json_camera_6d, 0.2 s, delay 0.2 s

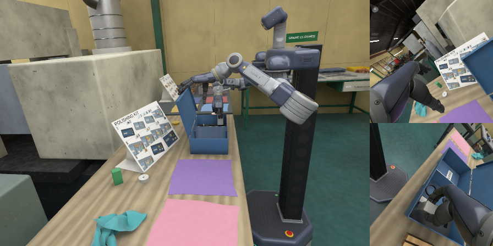R 251 -52 1495, 10 84 53, -14 54 -83, 25, tips 15 25 124, 24 66 126, 7 66 125, -10 43 56, -22 41 51. L 36 -120 968, -35 85 39, 92 39 -2, 96, tips 15 12 123, 21 -106 124, 4 -106 125, -13 -107 122, -28 -104 102. Base. Camera 603, -8 -93 -35
{"right": {"position": [0.251, -0.052, 1.495], "rotation": [0.985, -0.012, -0.172, -0.138, 0.541, -0.830], "gripper": 0.025, "thumb": [0.015, 0.025, 0.124], "index": [0.024, 0.066, 0.126], "middle": [0.007, 0.066, 0.125], "ring": [-0.010, 0.043, 0.056], "little": [-0.022, 0.041, 0.051]}, "left": {"position": [0.036, -0.120, 0.968], "rotation": [0.165, -0.358, 0.919, 0.923, 0.385, -0.015], "gripper": 0.096, "thumb": [0.015, 0.012, 0.123], "index": [0.021, -0.106, 0.124], "middle": [0.004, -0.106, 0.125], "ring": [-0.013, -0.107, 0.122], "little": [-0.028, -0.104, 0.102]}, "base": [0.000, 0.000, 0.000]}

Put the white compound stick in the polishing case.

{"right": {"position": [0.254, -0.046, 1.496], "rotation": [0.983, -0.016, -0.182, -0.147, 0.523, -0.840], "gripper": 0.011, "thumb": [0.017, 0.045, 0.118], "index": [0.022, 0.053, 0.122], "middle": [0.006, 0.055, 0.121], "ring": [-0.010, 0.043, 0.056], "little": [-0.021, 0.041, 0.052]}, "left": {"position": [0.036, -0.120, 0.968], "rotation": [0.165, -0.357, 0.919, 0.923, 0.386, -0.015], "gripper": 0.096, "thumb": [0.015, 0.012, 0.123], "index": [0.021, -0.106, 0.124], "middle": [0.004, -0.106, 0.125], "ring": [-0.013, -0.107, 0.122], "little": [-0.028, -0.104, 0.102]}, "base": [0.000, 0.000, 0.000]}
